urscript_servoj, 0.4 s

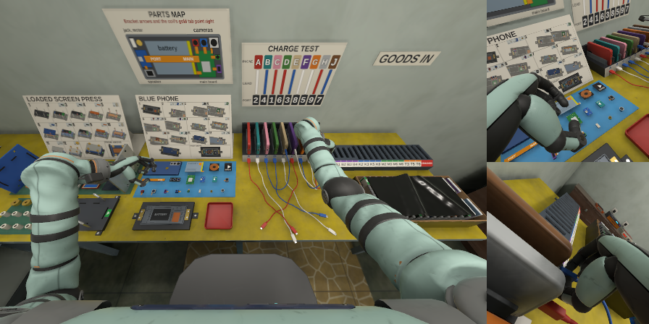R joints 52 10 4 42 1 -116 136, 582 -368 882, 3 -18 -98, -9 -98 18, 0, tips 13 32 90, 16 44 91, 6 37 54. L joints 4 30 21 124 104 -109 53, 377 284 1013, -8 -57 -82, -99 15 0, 14, tips 14 -21 91, 14 -58 91, 6 -37 62. Torso joints 320. Base. Head 0 49. Camera 97 0 1443, 62 0 -79, 0 -100 0
servoj([0.9055, 0.1816, 0.0627, 0.7384, 0.0259, -2.0261, 2.3815]) # right
rq_move(255) # right
set_thumb([0.013, 0.032, 0.090]) # right
set_index([0.016, 0.044, 0.091]) # right
set_middle([0.006, 0.037, 0.054]) # right
servoj([0.0743, 0.5279, 0.3732, 2.1571, 1.8092, -1.9078, 0.9207]) # left
rq_move(211) # left
set_thumb([0.014, -0.021, 0.091]) # left
set_index([0.014, -0.058, 0.091]) # left
set_middle([0.006, -0.037, 0.062]) # left
set_torso([0.320])
set_base([0.000, 0.000, 0.0000])
set_head([-0.0029, 0.8501])

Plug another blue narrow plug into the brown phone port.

servoj([0.8762, 0.1729, 0.0723, 0.7985, 0.0265, -2.0558, 2.3762]) # right
set_thumb([0.019, 0.056, 0.071]) # right
set_index([0.022, 0.022, 0.071]) # right
servoj([0.0720, 0.5279, 0.3750, 2.1596, 1.8106, -1.9076, 0.9204]) # left
rq_move(209) # left
set_base([0.000, 0.000, 0.0003])
